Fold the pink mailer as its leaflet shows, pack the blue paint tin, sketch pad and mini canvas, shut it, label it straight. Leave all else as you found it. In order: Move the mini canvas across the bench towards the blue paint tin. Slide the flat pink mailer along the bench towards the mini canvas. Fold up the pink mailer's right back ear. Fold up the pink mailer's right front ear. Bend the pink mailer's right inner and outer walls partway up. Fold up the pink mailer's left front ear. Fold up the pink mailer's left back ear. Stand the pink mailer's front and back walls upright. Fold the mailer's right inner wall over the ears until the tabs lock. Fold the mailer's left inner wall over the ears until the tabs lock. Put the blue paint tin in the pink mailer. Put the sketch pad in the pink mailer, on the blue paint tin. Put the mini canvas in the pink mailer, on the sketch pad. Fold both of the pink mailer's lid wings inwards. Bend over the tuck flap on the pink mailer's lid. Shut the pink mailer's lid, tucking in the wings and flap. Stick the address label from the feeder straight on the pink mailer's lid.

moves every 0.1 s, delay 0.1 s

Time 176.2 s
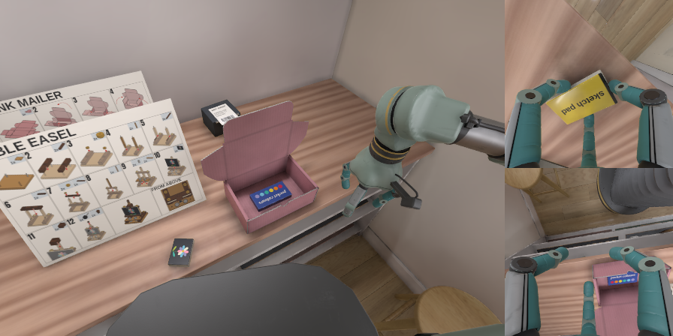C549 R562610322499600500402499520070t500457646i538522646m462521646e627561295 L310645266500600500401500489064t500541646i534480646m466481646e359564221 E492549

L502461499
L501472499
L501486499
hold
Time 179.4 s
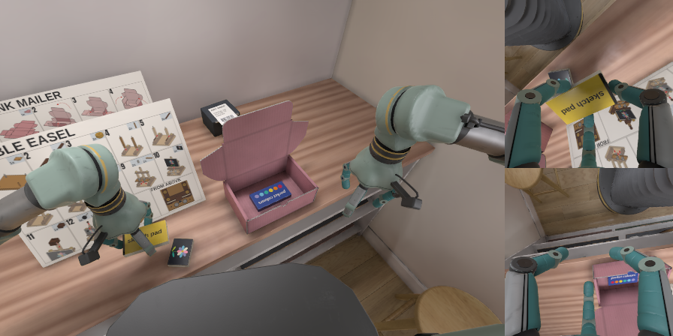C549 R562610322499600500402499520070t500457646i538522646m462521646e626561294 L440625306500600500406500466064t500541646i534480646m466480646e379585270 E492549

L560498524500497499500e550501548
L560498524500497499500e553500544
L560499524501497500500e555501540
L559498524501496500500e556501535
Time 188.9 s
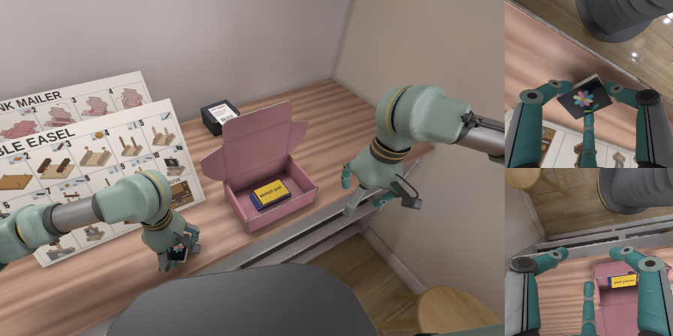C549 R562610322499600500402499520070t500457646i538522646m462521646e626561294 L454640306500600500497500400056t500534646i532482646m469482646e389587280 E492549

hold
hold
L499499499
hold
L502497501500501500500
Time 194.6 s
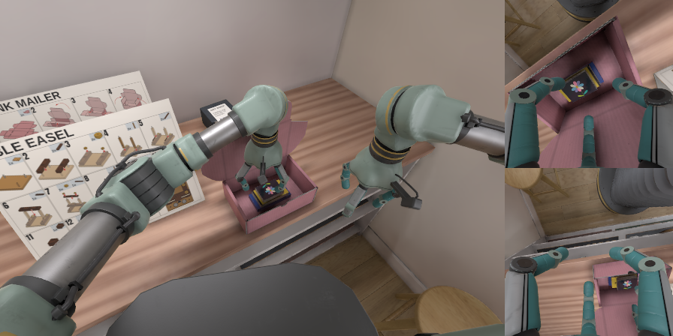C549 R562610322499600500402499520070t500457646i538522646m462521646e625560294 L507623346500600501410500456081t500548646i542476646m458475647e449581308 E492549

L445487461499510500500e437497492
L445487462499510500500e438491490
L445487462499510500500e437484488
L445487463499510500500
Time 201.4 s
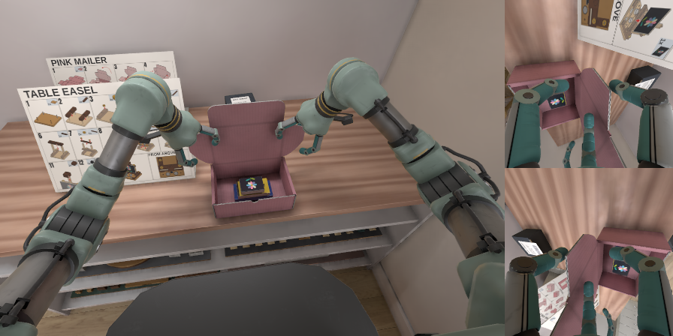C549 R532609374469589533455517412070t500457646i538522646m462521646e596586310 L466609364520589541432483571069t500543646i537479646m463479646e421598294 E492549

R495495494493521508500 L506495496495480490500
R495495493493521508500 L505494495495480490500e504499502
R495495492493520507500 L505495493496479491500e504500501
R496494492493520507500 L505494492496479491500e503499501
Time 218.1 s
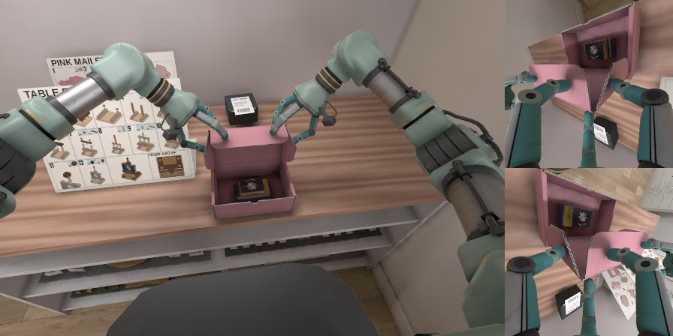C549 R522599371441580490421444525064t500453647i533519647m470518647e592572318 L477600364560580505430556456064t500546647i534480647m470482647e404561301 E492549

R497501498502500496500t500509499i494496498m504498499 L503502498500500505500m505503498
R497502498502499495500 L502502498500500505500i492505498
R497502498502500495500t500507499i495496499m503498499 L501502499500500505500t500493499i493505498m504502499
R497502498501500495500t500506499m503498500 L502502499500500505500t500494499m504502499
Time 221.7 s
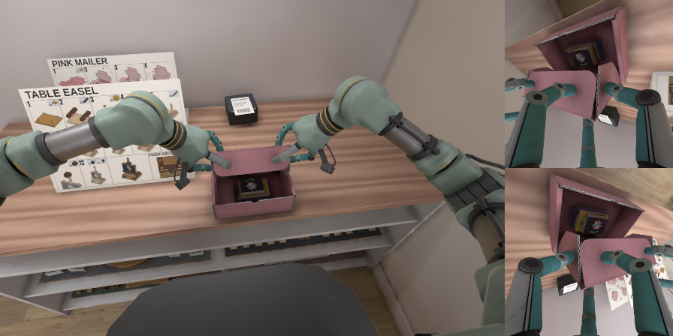C549 R522610356447581525417445504043t500467646i525514646m477513646e607587304 L480610350545581537420556476043t500534646i525485646m479486646e393568293 E492549

R501527477518499503500i499501500 L504529478518500502500i499501500m498501501
R500520484514500503500 L503522484514499501500t500501500i499500500m497500501
R499510491t500503499i497501499m501500500 Li499499500
Rt500504499i496500499m502499500
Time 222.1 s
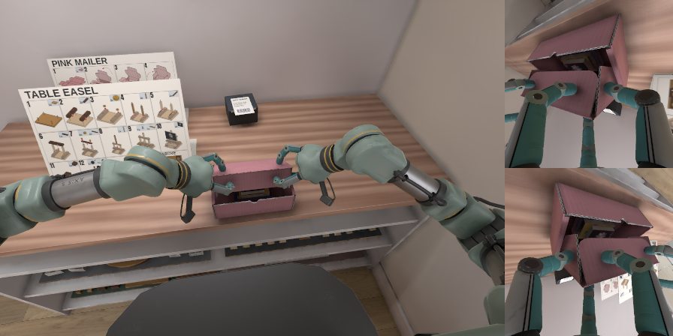C549 R523619349445572541418443491046t500466647i527514646m476514646e612598289 L481619343543572554419557489044t500534646i526486646m478486646e390581286 E492549

Ri495500499
Rt500505499i494499499m503498499 Lt500499500i498499500m502501500
R499499498t500504499i495500499m501499499 L500500499t500498499m503501499
R499503496503500501500 L500504497503500500500i497499499
R499509494507500501500t500502499i497501499m499501500 L500510495507500501500t500499500m501501500
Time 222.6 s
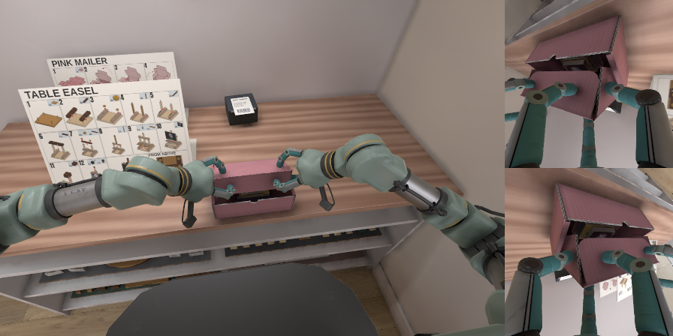C549 R523620349444571543419443489044t500466646i526515646m478513645e613599288 L481620343543571556419557489045t500535646i526486646m478486646e390582285 E492549

R499513492508500500500t500502500 L501514493508500502500t500499500i497500499m502502499
R499513492506500498500i496500499 L501513492505501504500t500497500i495501499m504503499
R499509493500499493500t500505500i494499499m502499500 L501510493498501507500
R499505494493498488500t500505499 L500506495490502510500e510481520
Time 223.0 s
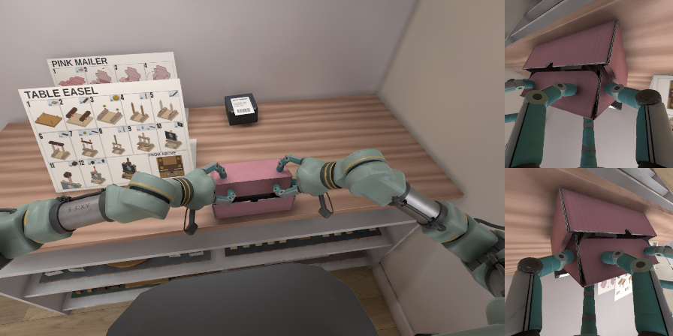C549 R523624347445568548418444484044t500466646i526515646m477514645e613603283 L482624341541567561417556494044t500535646i525485646m478486646e391588282 E492549

R499501495488498485500i495499499 L500503496485502512500t500498499i497500499m504502499e514469529
R499500495486498483500t500503499i497500499m501500500 L499501496483502513500t500499500i498499500m503501500e516466530
R499500495486498483500t500501500i499501500m500501501 L500501495482501513500t500501500i499499500m502501500
R499500496486499483500 L500501495481501513500t500501500i500501500m501501500
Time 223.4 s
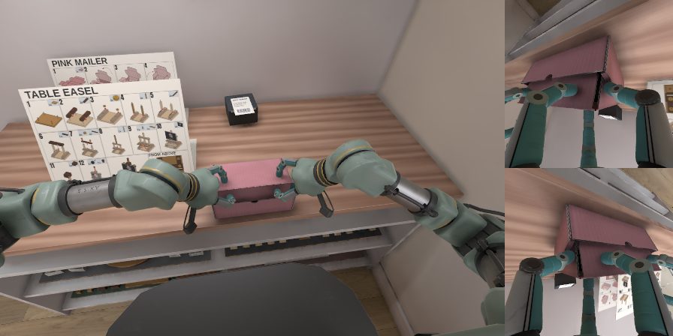C549 R524626345456581539411457488043t500468646i524514646m476513645e610599291 L481626339533580550410543489044t500534646i525485646m477486646e395580290 E492549

R499500496485499483500i500501500m500502500 L500502496481500513500t500498500i503499500m495498500
R500500497485500483500t500502499i500499500m501500500 L500502496481500513500i503499500m495497499
R500500497489500487500i502500500m498501500 L500501497486500509500
R500499498t500501500i500499500m500499500 Lm497498500
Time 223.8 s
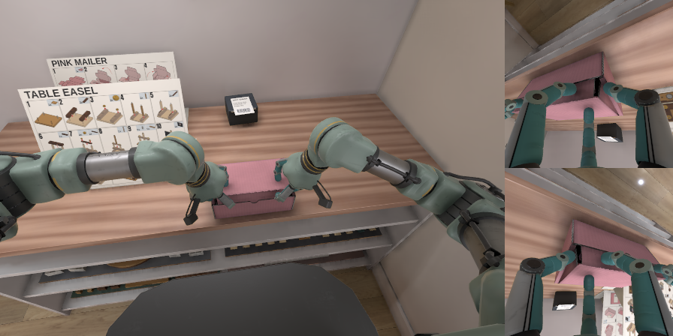C549 R524627343473594523404474493043t500468647i524515646m476514646e602590304 L481627337519594529405525482047t500533646i527485646m473484646e403569299 E492549

Rt500499501i503501501m496502501
Rm496502501 Lm499500501
Rt500499500
R500500498497500496500m498501500 L500499499496500503500
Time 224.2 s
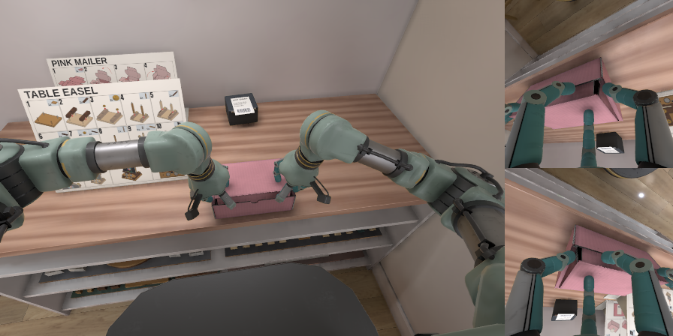C549 R524627343479596519402480494046t500468647i526515647m473516647e600587307 L481628337516596523404520481049t500532646i528484646m471483646e405567301 E492549

R500501498492500491500m500500499 L501500499490500507500m501501500
R500502498487499486500m501499500 L502501499485500511500
R499503499485500484500 L502503500482500512500m502502500
R498504499485500484500m502499500 L502503500482500512500m503502500
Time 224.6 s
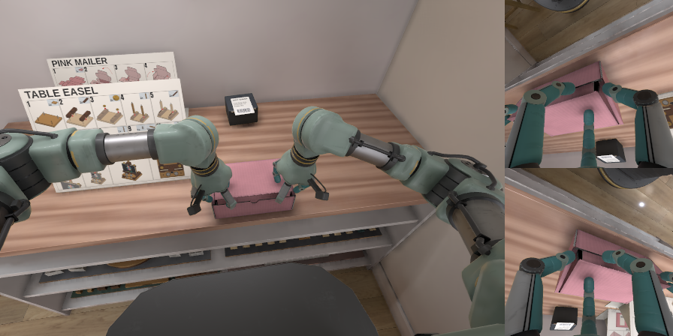C549 R525628342488599511401488495049t500468646i527516647m471517647e596584312 L481628336509599514403512479050t500532646i528484646m470483647e410563304 E492549

R498504499486500484500 L501503499482500512500
R498502498490500488500 L501502499487500509500
R499500498494500493500 L500500499493500505500
Rm501499500
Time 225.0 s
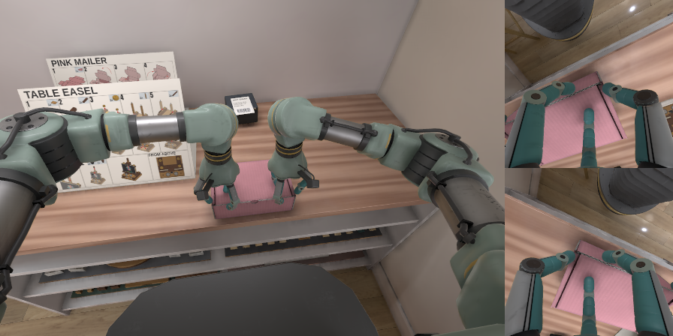C549 R525629342507600494400507496048t500468646i527516647m472516647e586576319 L482630336495600492403493479048t500532646i528484646m473484647e423558309 E492549

hold
Lm500499500
Lm499499500
Rm499500500 L500499499
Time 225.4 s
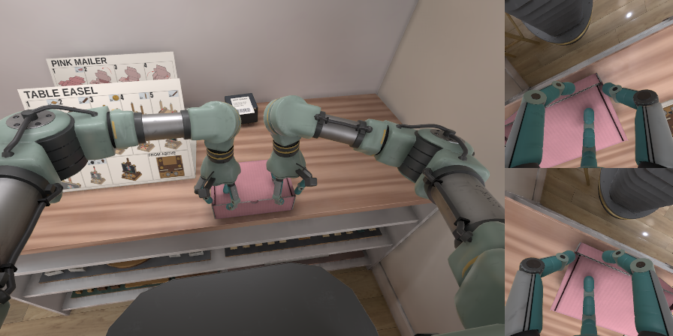C549 R525630341509599491400509495047t500468646i527516647m473516647e585575320 L481630336493599490403491479048t500532646i528484646m473484647e424558310 E492549

R501495499t500499500i501501500m498501500 L498495498t500501500
R505483500 L494482498
R511473499501498500500 L486471495500502500500m499500500
R518471494501493501500 L473470488501507499500
R524476487501488501500e525491492 L460477478501513498500
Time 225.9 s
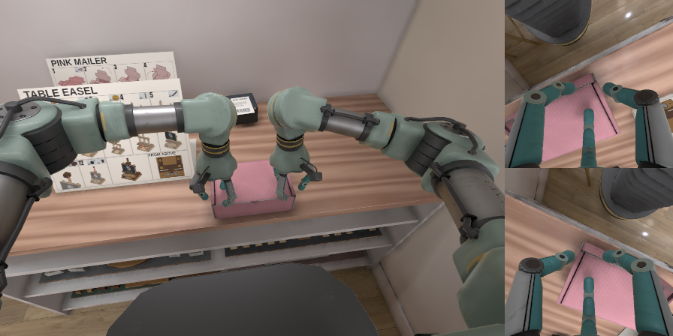C549 R527624341509599492401508494050t500467646i528517647m471516647e586571320 L479623335493599490402491480049t500533646i528484646m472484647e422554309 E492549

R529482482501483502500 L449484471501518497500
R531486480501480503500 L444487467501520497500
R533488479501478503500 L442488466501521497500
R533488479501478503500 L442488467502521498500e443504460
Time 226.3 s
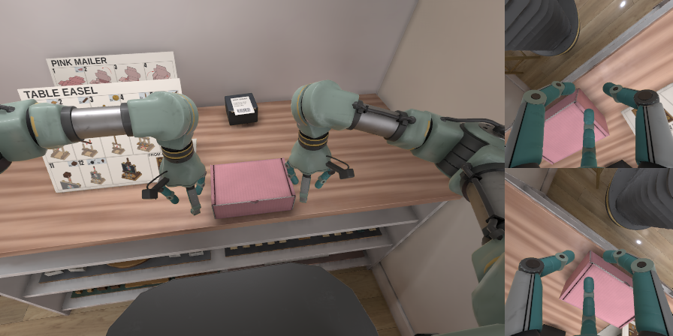C549 R538618336507600495404505473050t500467646i528517647m471516647e598568316 L461618325495600494400495501049t500533646i528484646m472484647e403551302 E492549

R533488479501478503500 L443489467502522498500
R533489479500478503500 L443489466502522498500
R534489479500478503500 L442489466501521497500
R534489479501478503500 L442488466501521497500
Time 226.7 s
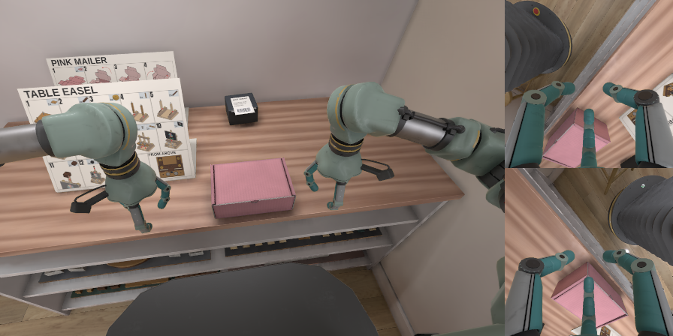C549 R550614329504600498415502448050t500467646i528517647m471516647e611568308 L440613314497600498404498528049t500533646i528484646m472484647e382551285 E492549

R534488478501478503500 L442489467501521497500
R530489480501480502500 L449490470501519498500
R520493487500487501500 L467493480501513499500
Re505502493
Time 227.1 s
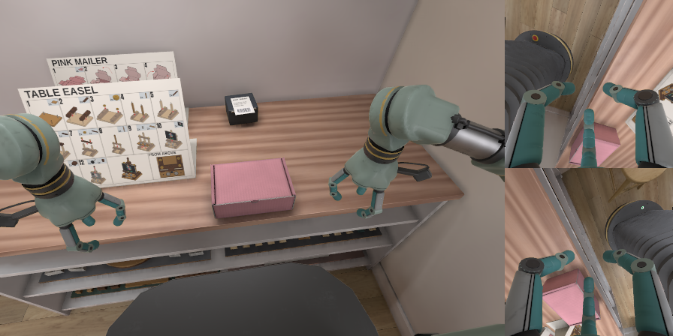C549 R562610322501600500431501427050t500467646i528517647m471516647e623567297 L421610303500600500414500551049t500533646i528484646m472484647e366552262 E492549

L498499499
hold
R500499500
hold
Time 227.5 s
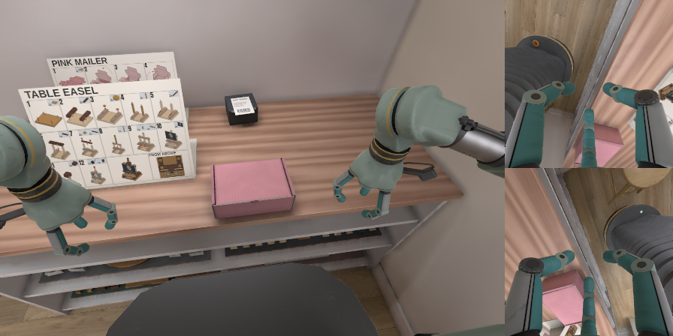C549 R563610322500600500433500426050t500467646i528517647m471516647e625567294 L419610302500600500415500553049t500533646i528484646m472484647e364552257 E492549

hold
R500498498 L500498498
hold
L500498499
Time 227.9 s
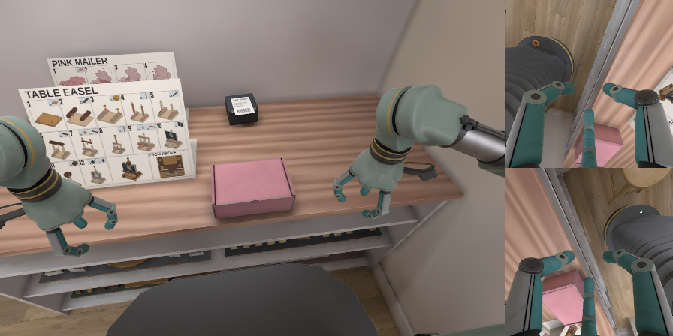C549 R563610322501600500433500426050t500467646i528517647m471516647e625567295 L419610302500600500415500553049t500533646i528484646m472484647e364552258 E492549

hold
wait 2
B501501498
B508507486
B518517467
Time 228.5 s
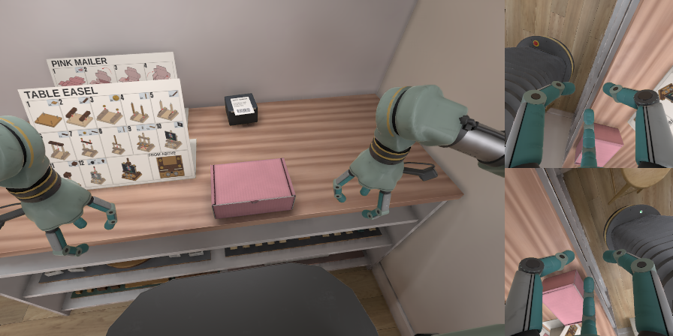C549 R562610322500600500433500426050t500467646i528517647m471516647e625567295 L419610302500600500415500553049t500533646i528484646m472484647e364552257 E492549

R499499501500500500500 B528525451
B531527447
B527523454
B517515470
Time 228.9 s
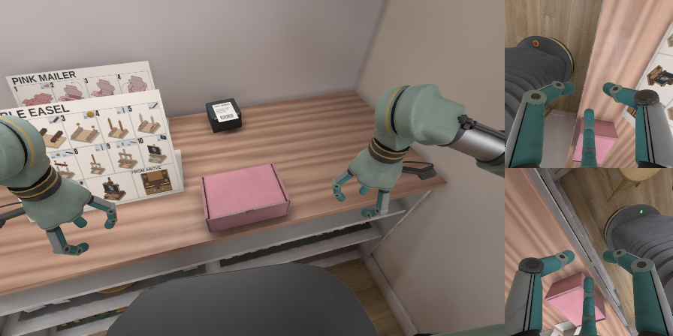C549 R563610322501600500433500426050t500467646i528517647m471516647e626567296 L419610302501600500415501553049t500533646i528484646m472484647e365552254 E492549

hold
hold
hold
hold
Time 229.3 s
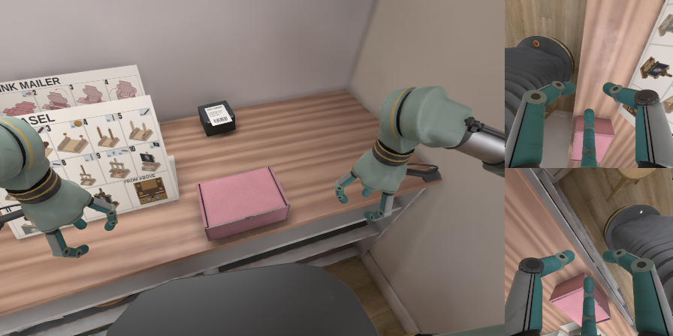C549 R563610321500600500433500426050t500467646i528517647m471516647e626567293 L419609301500600500416500553049t500533646i528484646m472484647e364551257 E492549

hold
hold
hold
hold
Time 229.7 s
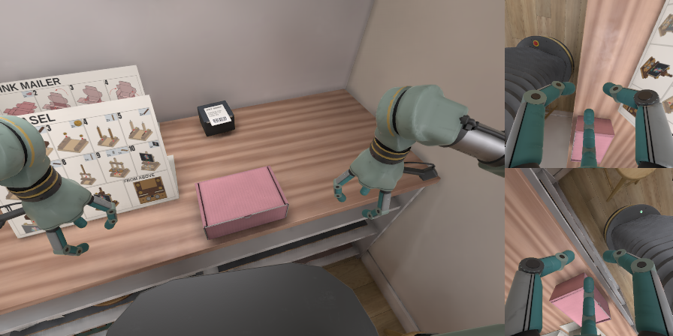C549 R563610322500600500433500426050t500467646i528517647m471516647e625567294 L419610302500600500415500553049t500533646i528484646m472484647e364552257 E492549

hold
hold
hold
hold
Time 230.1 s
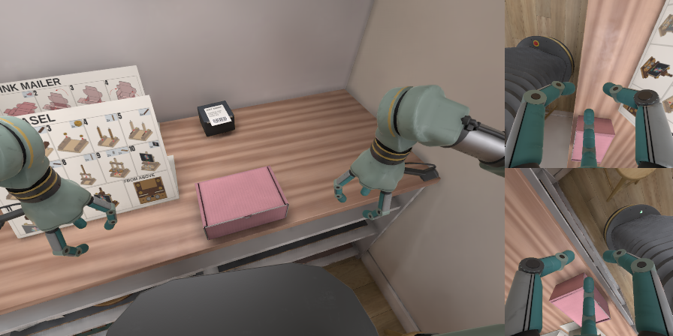C549 R563610322500600500433500426050t500467646i528517647m471516647e625567295 L419610302500600500415500553049t500533646i528484646m472484647e364552258 E492549

L516499513505505502500
L533499527510510504500
L547499537513514506500
L548499539514514507500
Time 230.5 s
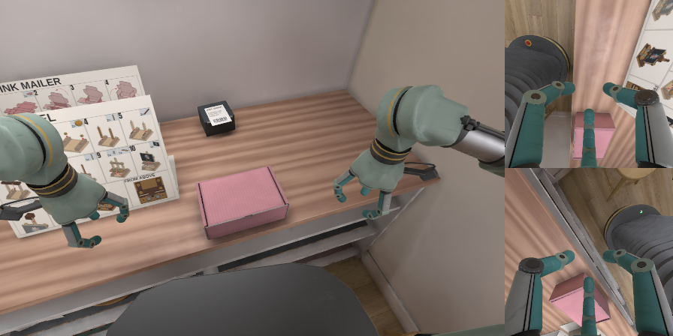C549 R563610322500600500433500426050t500467646i528517647m471516647e626567295 L426610308498600507420494559049t500533646i528484646m472484647e367552264 E492549

R501499499 L548499539514514507500
L547499539514514506500
L546499538514514506500
L546499538514514506500
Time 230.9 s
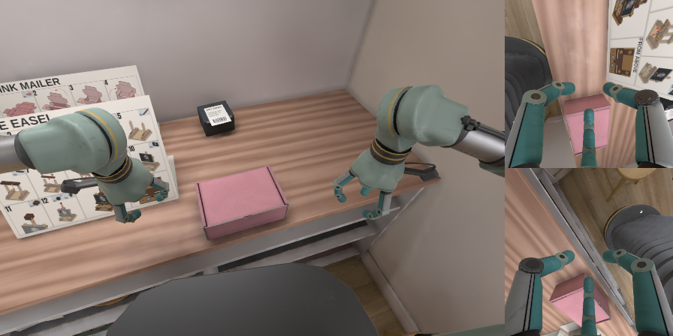C549 R563610321500600500433500426050t500467646i528517647m471516647e625567294 L442610323492597525433477570049t500533646i528484646m472484647e379554282 E492549

L546499538514514506500
L546499538514514506500e543519531
L545499538514514506500e541521526
L544500538515514506500
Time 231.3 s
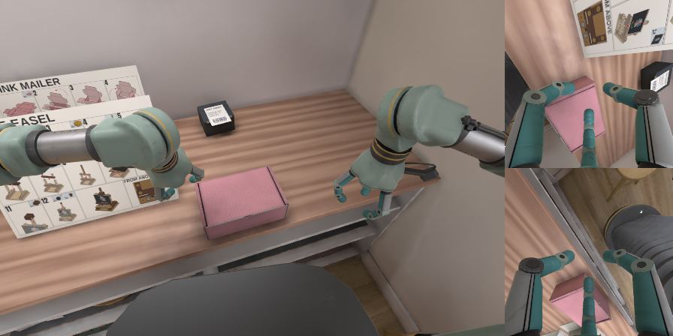C549 R563610321500600500433500426050t500467646i528517647m471516647e625567294 L459610338490590542448459575049t500533646i528484646m472484647e394557296 E492549

L539502541515514506500
L532507543514514506500
L521513548514514506500
L512518552514514506500
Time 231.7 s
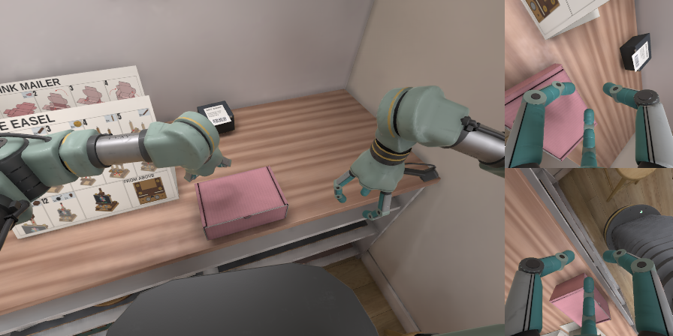C549 R563610321500600500433500426050t500467646i528517647m471516647e625567294 L473611354492581558465443574049t500533646i528484646m472484647e408565303 E492549

L506521554515515506500
L505521555515515506500
L505522555515515506500
L505522555515514506500
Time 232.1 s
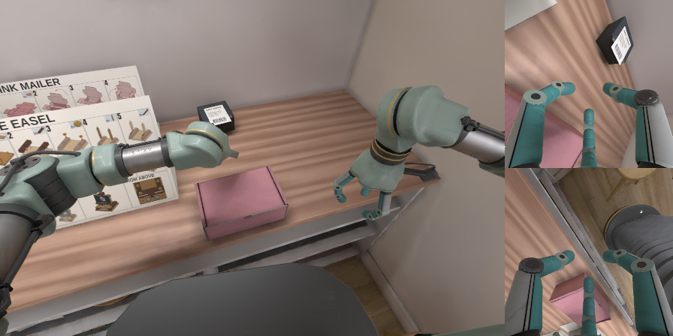C549 R563610321500600500433500426050t500467646i528517647m471516647e625567294 L477619374498570572483429568049t500533646i528484646m472484647e413575302 E492549

L504522555515514506500
L504522555514514506500
L502521553513513505500
L499520549511511504500
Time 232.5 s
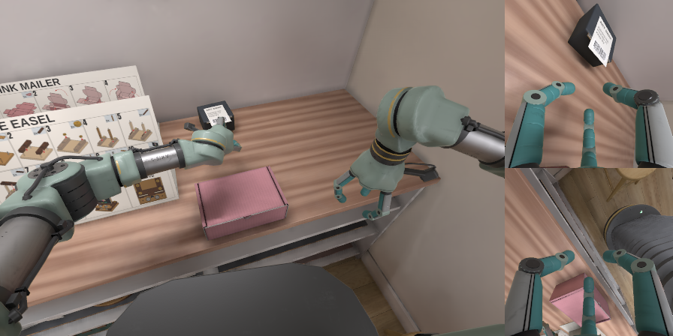C549 R563610321500600500433500426050t500467646i528517647m471516647e625567294 L479627395506556582500418557049t500533646i528484646m472484647e420580303 E492549

L493519542507507502500
L488518535
L489511522501501500500
hold
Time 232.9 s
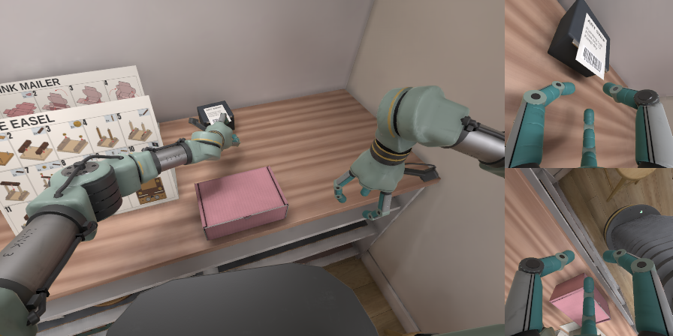C549 R563610321500600500433500426050t500467646i528517647m471516647e625567294 L478634410511550586507414550049t500533646i528484646m472484647e430582305 E492549

hold
hold
hold
hold
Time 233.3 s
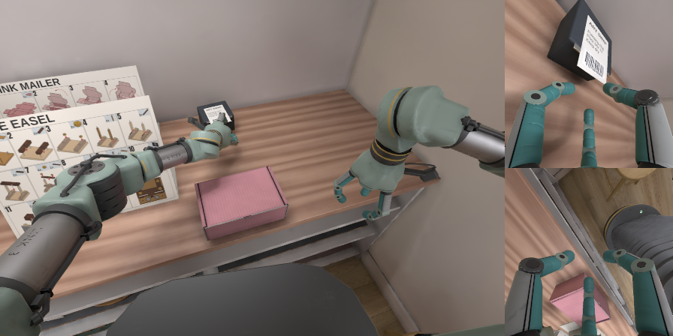C549 R563610321500600500433500426050t500467646i528517647m471516647e625567294 L477635412511550586507413550049t500533646i528484646m472484647e432582306 E492549

L498499499
hold
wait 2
L495499507t500497500i497502500m504502500
L491500516500501500500t500496500i496502500m505502500
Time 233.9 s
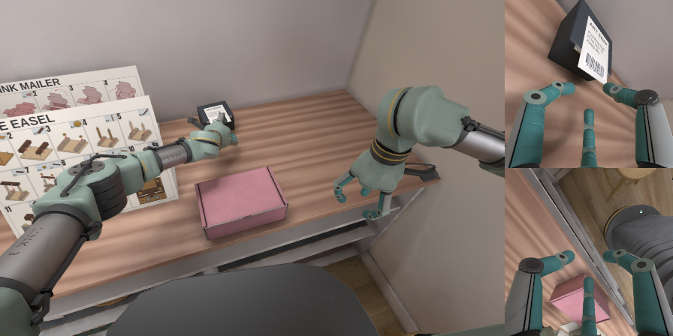C549 R563610321500600500433500426050t500467646i528517647m471516647e625567294 L476635412511550586507413550049t500533646i528484646m472484647e432582306 E492549

L488500524m505502500
L488499525t500496500i496502500m505503500
L490497519500500500500t500496500i496502500m504503500
L493494512i496502500m504503500
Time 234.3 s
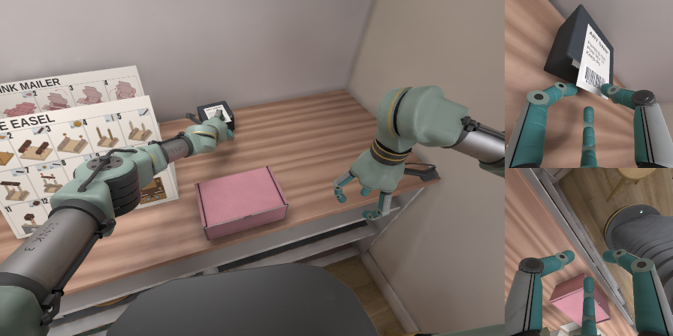C549 R563610321500600500433500426050t500467646i528517647m471516647e625567294 L473636419512551585507414550040t500528646i524486646m477486647e441580308 E492549

L495492504501499500500t500496500i496502500m505503500
L497492500t500496500i496502500m505503500
Li497503500m505503500
L498496496t500496501i497504500m505503500
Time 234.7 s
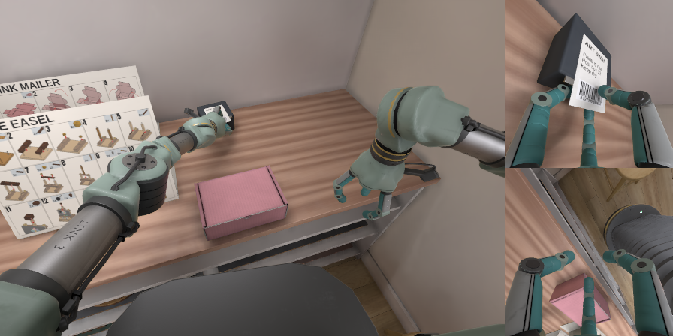C549 R562610321500600500433500426050t500467646i528517647m471516647e625567294 L472635424512550586507413550030t500524646i519486646m482490647e452579308 E492549

L498496495t500496501i497505500m505503500
L499495495t500496500i497505500m505503500
L499495495t500494500i497505500m505503500
Lt500494500i497504500m505503500
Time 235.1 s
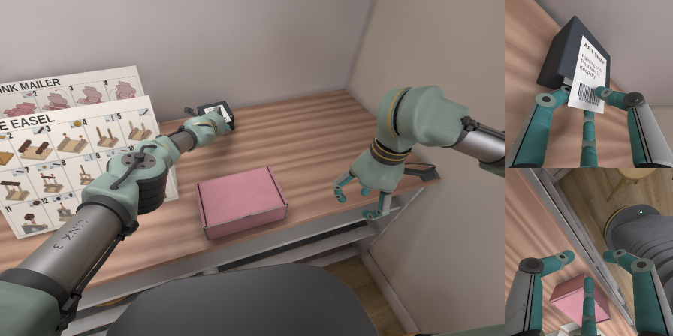C549 R562610321500600500433500426050t500467646i528517647m471516647e625567294 L471634424511550586507413550019t500519647i515489647m487493647e451578309 E492549

Lt500495500i496504500m505503500
Lt500494500i496504500m505503500
Lt500494500i495504500m505503500
Lt500499499i495504499m504502499
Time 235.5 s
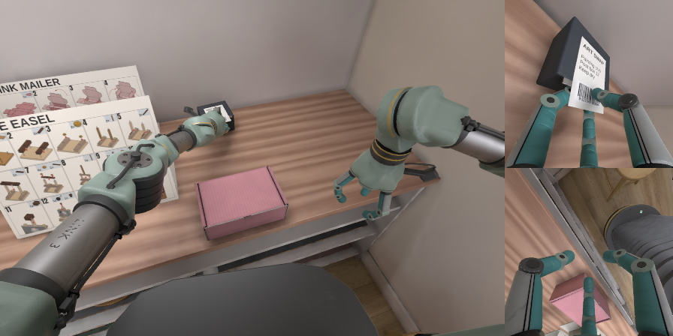C549 R563610321500600500433500426050t500467646i528517647m471516647e625567294 L472634424511550586507413550008t500513647i512492647m492496647e450578309 E492549

Lt500500499i494505499
L499497496i494505499
L499491495i494505499
L499483495t500495498i495504496m507504496
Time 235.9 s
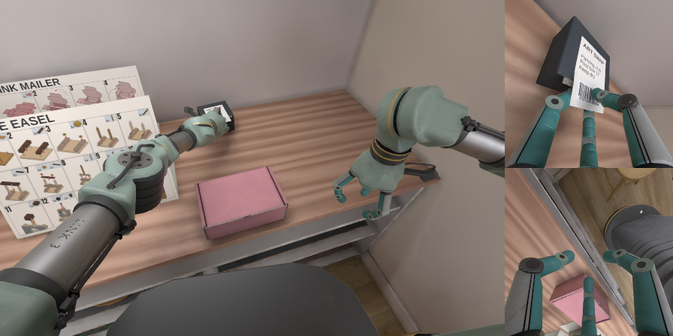C549 R563610321500600500433500426050t500467646i528517647m471516647e625567294 L472634424511550586507413550004t500513647i508494648m494496648e450578309 E492549

L499476494t500493497i492507494m510505495
L500473494t500493497i492511492m510505494
L498472496t500493497i493515493m510505494
L497468499t500493497i492520491m510506494
